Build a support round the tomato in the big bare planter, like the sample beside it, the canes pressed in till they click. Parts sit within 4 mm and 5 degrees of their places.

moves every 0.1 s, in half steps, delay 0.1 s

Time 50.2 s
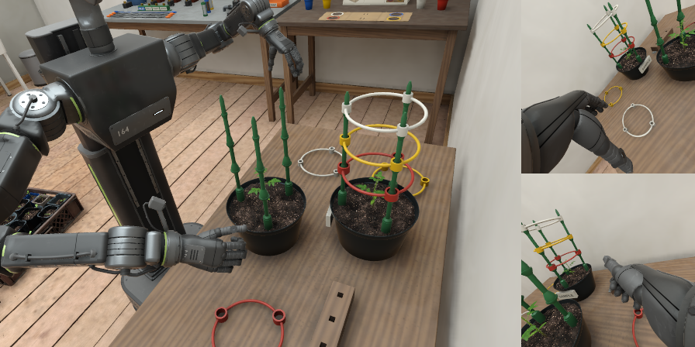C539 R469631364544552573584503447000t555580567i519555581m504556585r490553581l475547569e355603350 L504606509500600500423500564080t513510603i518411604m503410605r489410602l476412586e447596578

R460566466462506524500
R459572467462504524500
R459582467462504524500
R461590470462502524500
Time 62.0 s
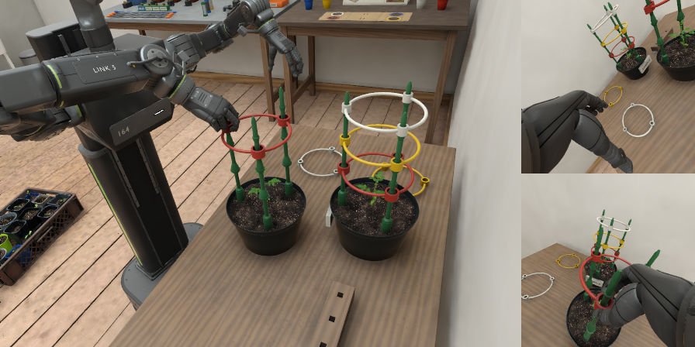C539 R468598420518592535588501453024t513519604i520555605m505556605r492535550l482534546e388547361 L504606509500600500423500564080t513510603i518411604m503410605r489410602l476412586e447596578

R496534499
R498526501
R498520501
R498518501e506504500
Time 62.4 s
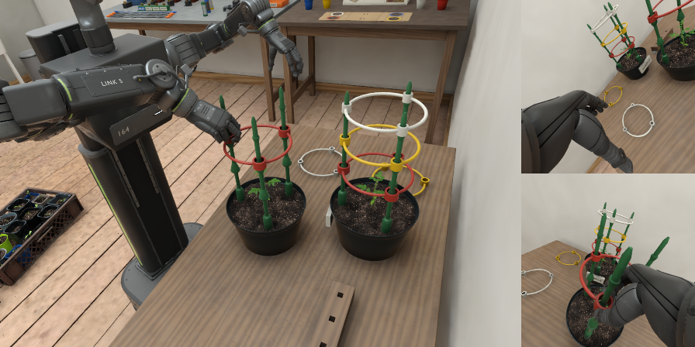C539 R468606420518592535588501453024t513519604i520555605m505556605r492535550l482534546e390551360 L504606509500600500423500564080t513510603i518411604m503410605r489410602l476412586e447596578

R496512499
R496506499
hold
hold
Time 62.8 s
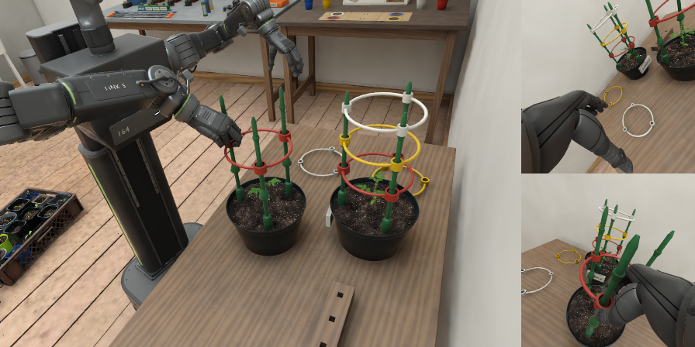C539 R468609421518592535588501453024t513519604i520555605m505556605r492535550l482534546e390551360 L504606509500600500423500564080t513510603i518411604m503410605r489410602l476412586e447596578

R498516499501502498500
R498534501
R496550501499500496500
R496556501499500496500
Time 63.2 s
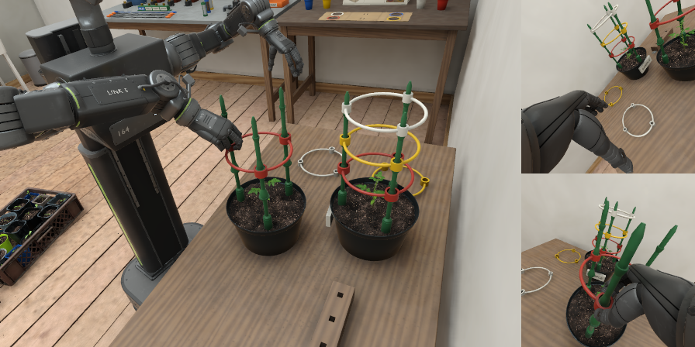C539 R468612421519592535588500452024t513519604i520555605m505556605r492535550l482534546e391553360 L504606509500600500423500564080t513510603i518411604m503410605r489410602l476412586e447596578

R496556499
R496554499e518534497
R498546499
R498536501
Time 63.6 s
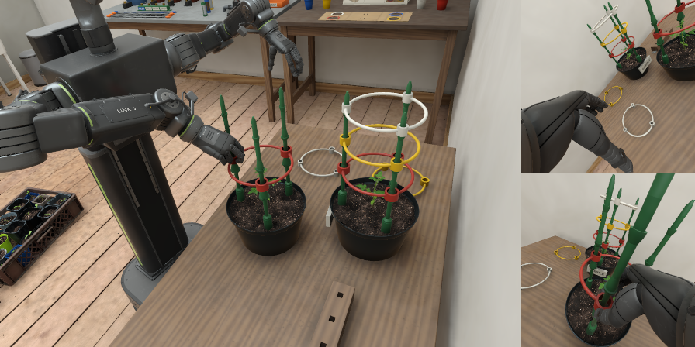C539 R468622420520592535588499452024t513519604i520555605m505556605r492535550l482534546e394560358 L504606509500600500423500564080t513510603i518411604m503410605r489410602l476412586e447596578

R498526501
R496520499t499506499r500499501
hold
hold
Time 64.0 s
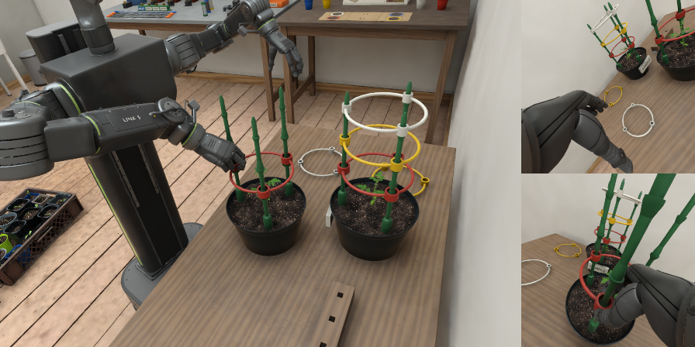C539 R468627421520592535588499452024t513519604i520555605m505556605r492535550l482534546e396563358 L504606509500600500423500564080t513510603i518411604m503410605r489410602l476412586e447596578

hold
hold
Rt500503500i500499500m500499500
Rt501500500i500500501m500499500
